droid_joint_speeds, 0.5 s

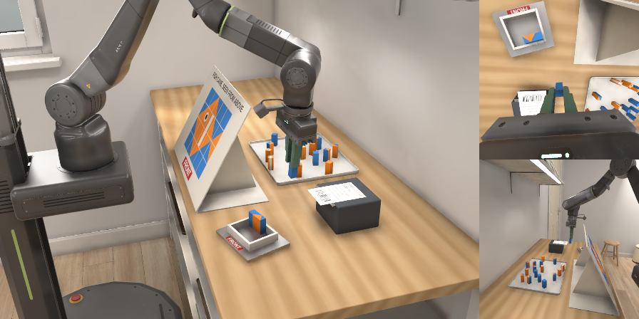R joints 30 49 66 7 70 -40, 543 -322 148, -1 14 -99, -12 98 14, 15. Torso joints 478. Base. Camera 163 -1298 650, 23 87 -43, 96 -27 -3

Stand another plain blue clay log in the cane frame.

[0.40, 0.12, 0.02, -0.01, -0.01, -0.66, 0.89, 0.000, 0.000, 0.000, 0.000]
